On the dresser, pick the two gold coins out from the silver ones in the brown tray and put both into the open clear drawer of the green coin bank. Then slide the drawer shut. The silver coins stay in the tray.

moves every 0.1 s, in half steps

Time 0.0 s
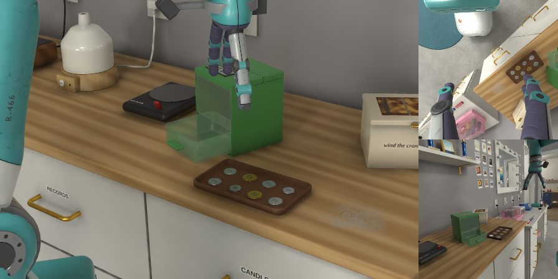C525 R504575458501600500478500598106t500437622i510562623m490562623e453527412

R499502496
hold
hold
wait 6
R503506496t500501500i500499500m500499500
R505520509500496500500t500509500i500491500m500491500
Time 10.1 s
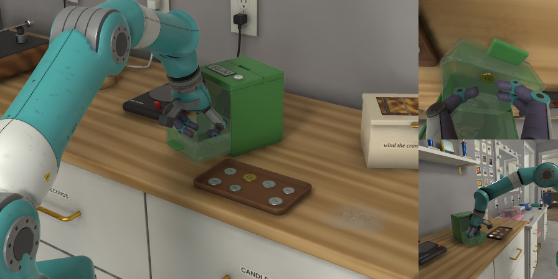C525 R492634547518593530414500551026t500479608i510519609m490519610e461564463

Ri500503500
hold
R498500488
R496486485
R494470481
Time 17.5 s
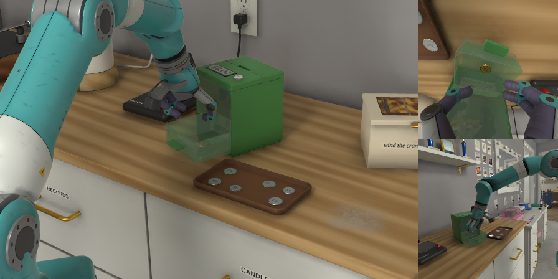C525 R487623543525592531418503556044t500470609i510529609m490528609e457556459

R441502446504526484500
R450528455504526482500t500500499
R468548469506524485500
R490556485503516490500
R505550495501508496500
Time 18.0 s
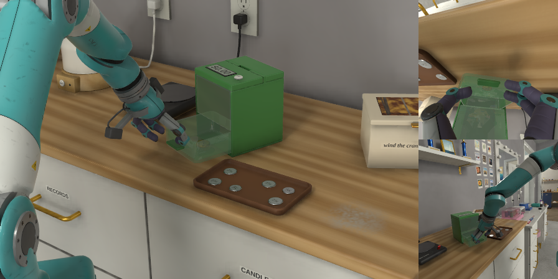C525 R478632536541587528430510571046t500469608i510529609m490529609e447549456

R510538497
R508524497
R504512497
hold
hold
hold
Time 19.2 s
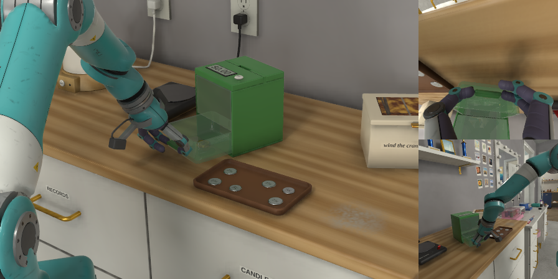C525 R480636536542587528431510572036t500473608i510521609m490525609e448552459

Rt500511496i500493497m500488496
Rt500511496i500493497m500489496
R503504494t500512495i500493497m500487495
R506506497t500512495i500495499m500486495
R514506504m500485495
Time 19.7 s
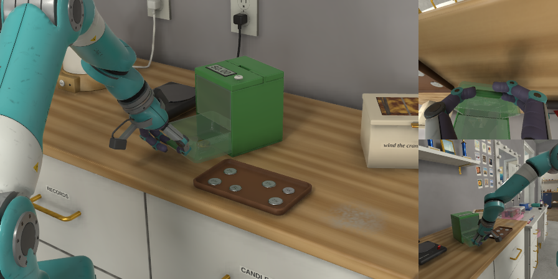C525 R480636536542586528431510572028t500476608i510512605m490524609e448552459

R523506509
R530506514
R534506517
R536508517t500510496i500501500m500486495
R536508517t500509497i500501501m500486496
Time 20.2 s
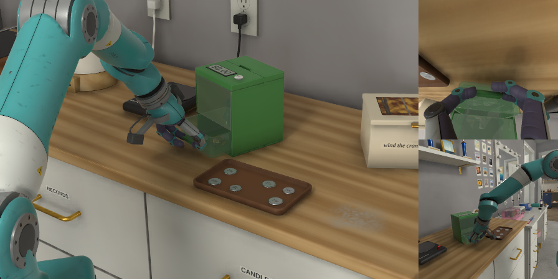C525 R487636541542586528431510572027t500477608i510510605m490525609e452558462

R532508514t500508497i500502501m500487496
R529508510
R522508505t500507498
R516508502
R512508500
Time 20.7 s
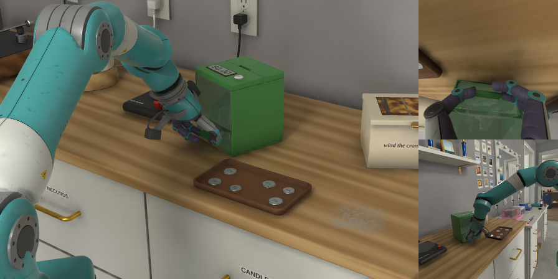C525 R494637546542586528431510572027t500476608i510512606m490524609e455564465

R508508497t500508497m500487496
R507508493
R505508491
R505510491
R505510491
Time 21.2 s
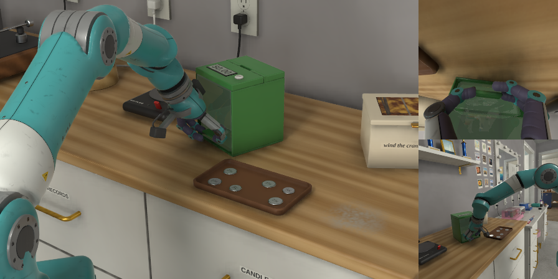C525 R496637548542586529431509572027t500476607i510512606m490524609e456566466

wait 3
R500508486t500504499m500493498
Rt500500499m500499500
R498506486t500498500i500502500m500501500
R498504486t500497500i500503500m500502500
R494500483t500496500i500505500m500503500
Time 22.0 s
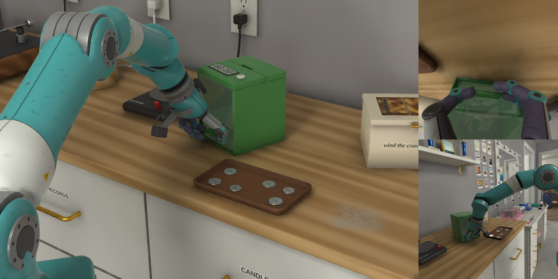C525 R497637548542586528431510572031t500474608i510513606m490526609e457566466

R490492481t500493500i500513501m500508502
R483482478t500491505i500518507m500513509
R475474473i500516507m500508506
R464466465497500504500m500501501
R455460458495500507500
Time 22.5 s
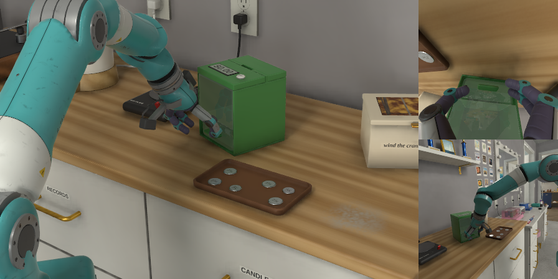C525 R491630544541587528431509572056t500464612i510532613m490537616e453558462

R448454455492498511500i500502500
R444452454488500517500
R444452452485500518500i500501500
R444454454487500519500
R449460457490500517500
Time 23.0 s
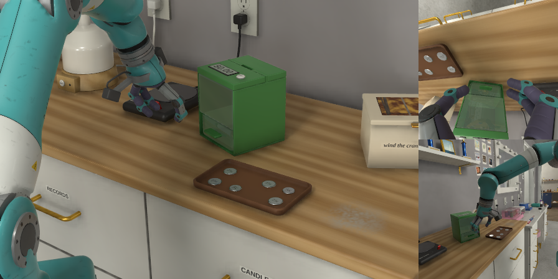C525 R475617533528594519430506571056t500464613i510534614m490534614e448546453

R459466462490500513500
R469474472493500509500
R479482479
R490492485
R497500490
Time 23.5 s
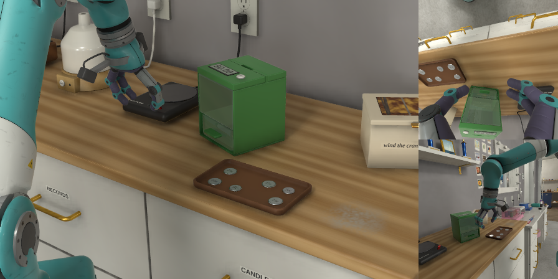C525 R467610528522597515429505571056t500464613i510534614m490534614e446542449

hold
hold
hold
hold
hold
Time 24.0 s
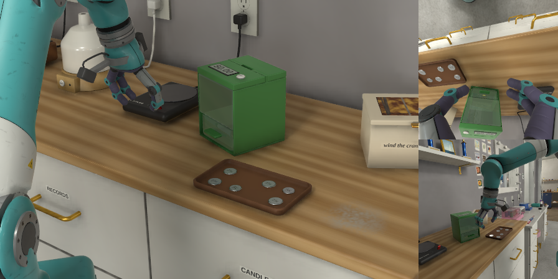C525 R467610528521597515429505571056t500464613i510534614m490534614e446542449

hold
hold
hold
hold
hold
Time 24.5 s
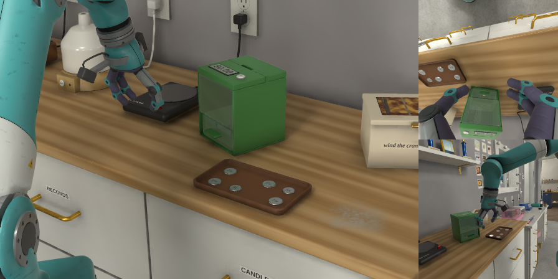C525 R467610528521597515429505571056t500464613i510534614m490534614e446542449

done
